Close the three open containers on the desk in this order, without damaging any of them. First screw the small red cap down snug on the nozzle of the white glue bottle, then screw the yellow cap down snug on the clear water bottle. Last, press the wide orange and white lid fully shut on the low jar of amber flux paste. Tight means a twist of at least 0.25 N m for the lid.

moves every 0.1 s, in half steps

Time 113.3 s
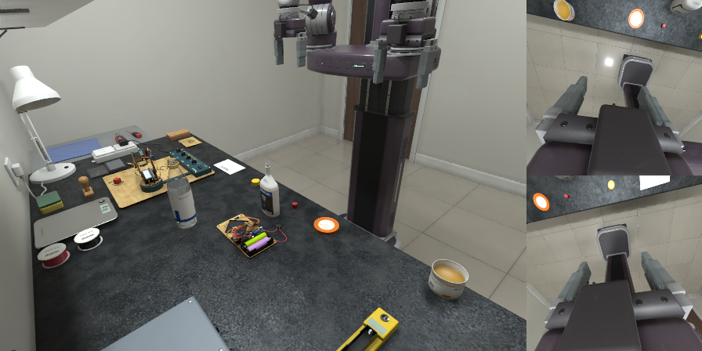C528 R519533503500600499439500579094e543431551 L575538424499600500438499579094e598433469

R502498502 L500498502500500500497
L492510505
L479528508498500500494
L461550513498498500500
L444572517500496500492
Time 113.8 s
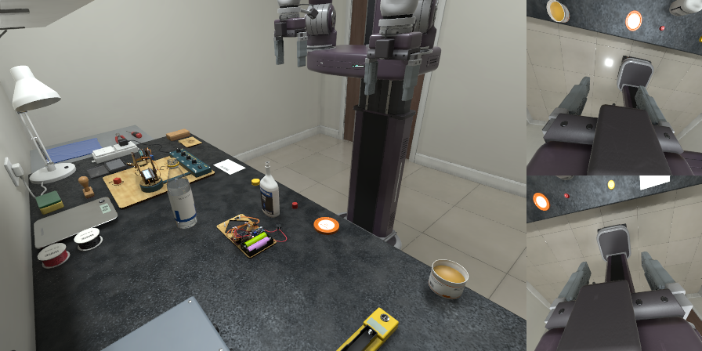C528 R520533504500600499439500580094e543431551 L568547426500600500437500578076e593436466

L432588522500496500500
L428592522498496502493
L426594524498496502500
L426596526500494502493
L426596524500492504500
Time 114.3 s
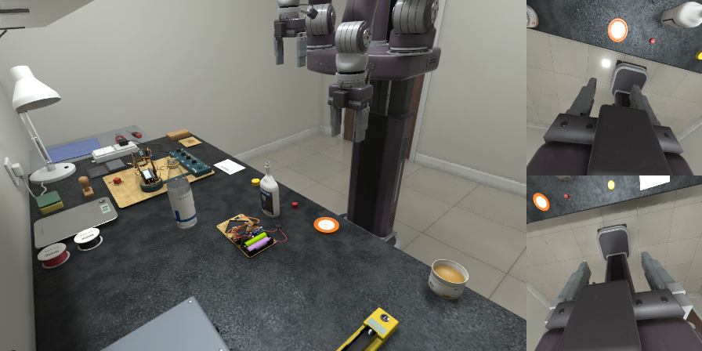C528 R519533503500600499439500580094e543431551 L548574432501600500434501575063e574453457

L426596522498492504493
L426596524498492504500
L426596524500490504493
L426594522500490502500
L426594522500488502495
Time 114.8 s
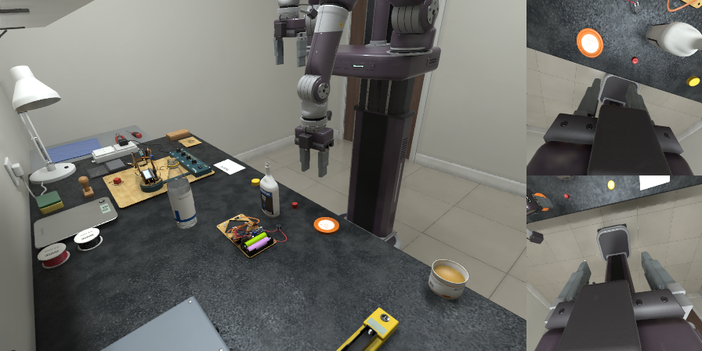C528 R519533503500600499439500580094e543431551 L528601437502600500427501568043e555479456

L434584521498488504500
L444572519498490504500
L459552515500494504500
L473534508500496504500
L484516503
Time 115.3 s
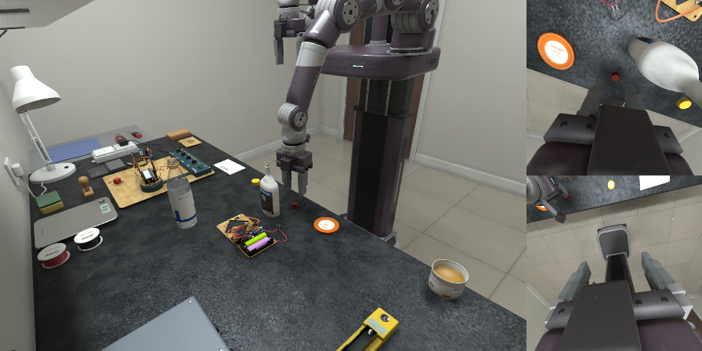C528 R519533504500600499439500580094e543431551 L516617441500600500422500563044e547499459

L494506501500498502500
hold
hold
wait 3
L502496502
hold
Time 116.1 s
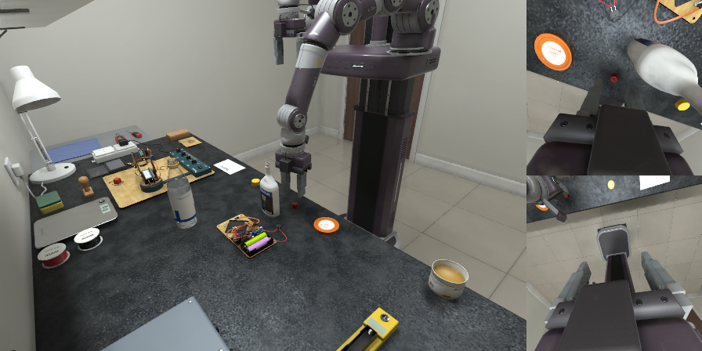C528 R519533504500600499439500580094e543431551 L515617441500600500422500563044e547500460

hold
L502500502
L502516504
L503532506
L503538506
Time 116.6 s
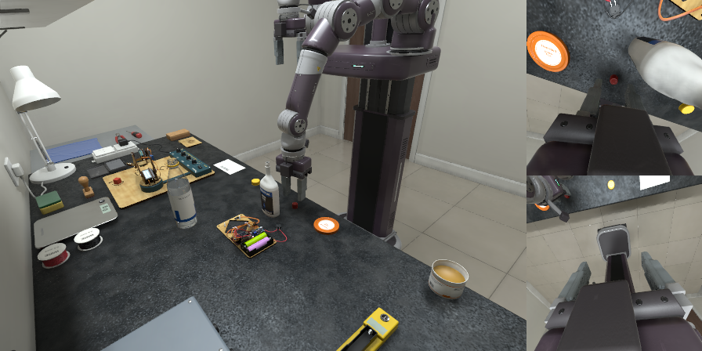C528 R519533504500600499439500580094e543431551 L516622442500600500422500562044e547503460

L504536504
L504528504
L502520502
L502514502
L502508500
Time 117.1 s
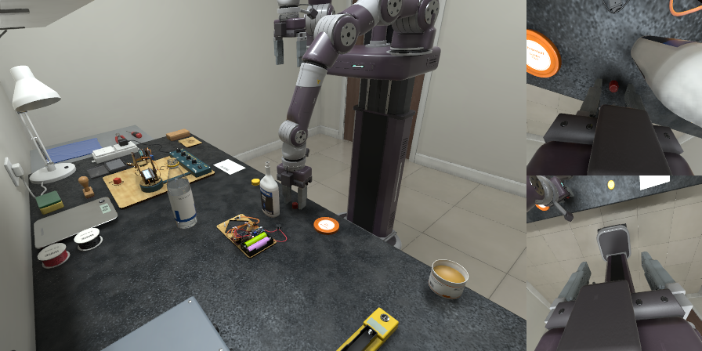C528 R519533504500600499439500580094e543431551 L516629442500600500422500562044e547511460

hold
L500498502
L500498502500500500460
L502498502500500500460
L502498502498500500461
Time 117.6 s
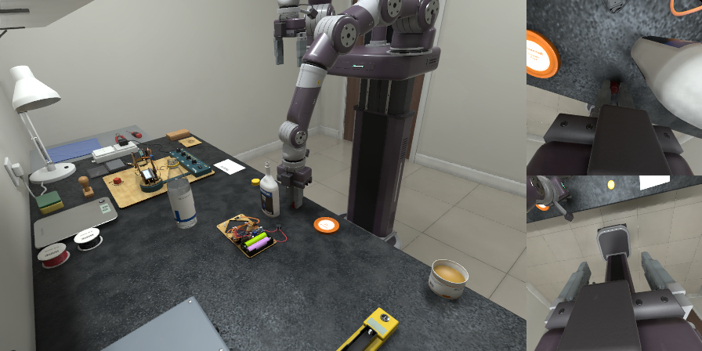C528 R519533504500600499439500580094e543431551 L516629442500600500422500563016e547511460

hold
L502498500500500500500
hold
hold
L500498502
hold
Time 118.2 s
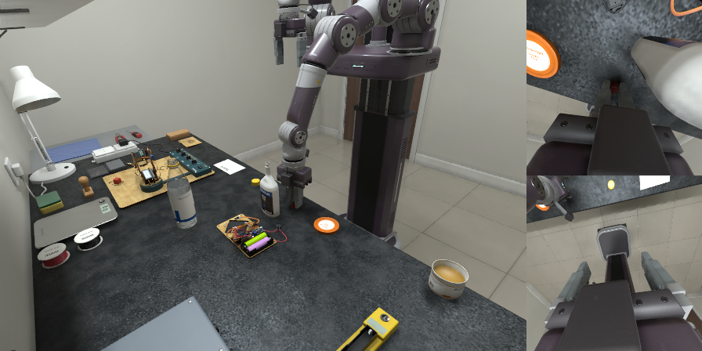C528 R519533504500600499439500580094e543431551 L516629442500600500422500562017e547511460

R500502500498496502500 L502494502
R499518490496476506500 L502476502
R498534476491452509500 L504454502500498500500
R495550461485438513500 L509428509500488500500
R496564450479438514500 L515408515500476500500
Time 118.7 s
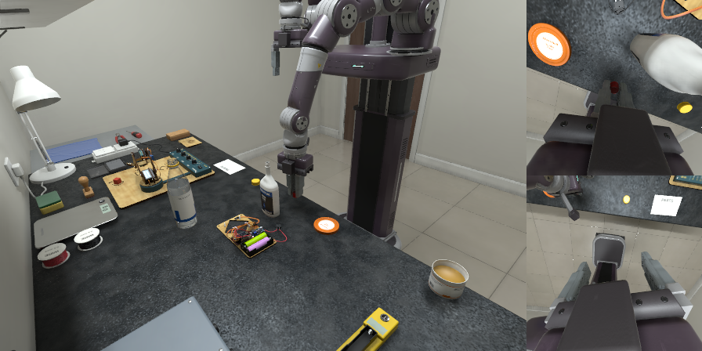C528 R518542497494599490415500552094e542434546 L517617443499600499418500557017e547501461

R495580437471458516500 L513392517502464498500
R492592429464480517500 L505384514502456498500
R492594425462492517500 L484388503502456498500
R492598423460496517500 L461392489500456498500
R493596421460504517500 L444402477500460498500
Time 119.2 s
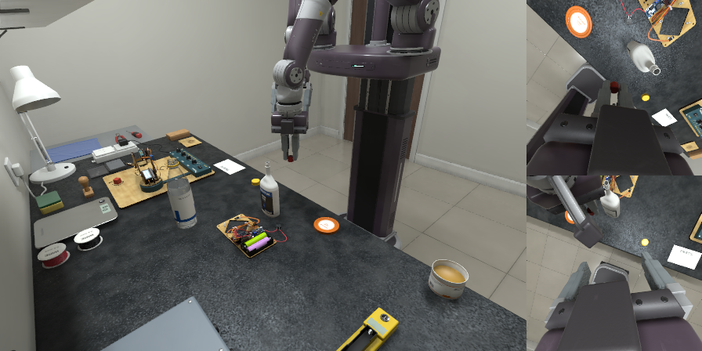C528 R515569476483589459408500539094e536451527 L512587444500600499402500521017e550476465

R490596423460516519500 L436412471500466498500
R488594427462526521500 L440430473500472500500
R486592431464534521500 L448446478500478500500
R485592435466536523500 L461460483500484500500
R485590439468536525500 L477474490500490502500
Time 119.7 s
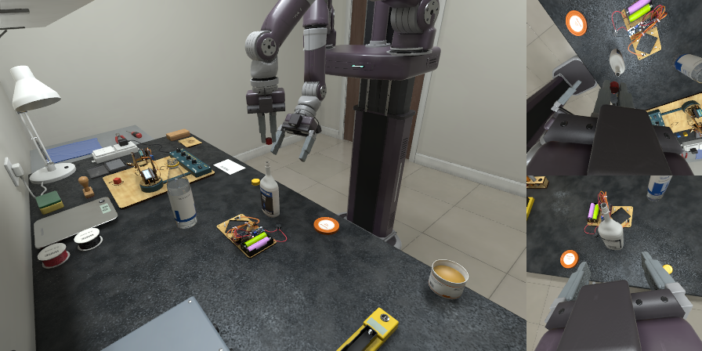C528 R511595455453567443422500563094e541486507 L498572437500600500400500500017e549474465

R488576449472532524500 L490486497
R493562459478526520500 L498494500500498500500
R496542474485518515500
R497528486491512511500
R499512494 L500498504
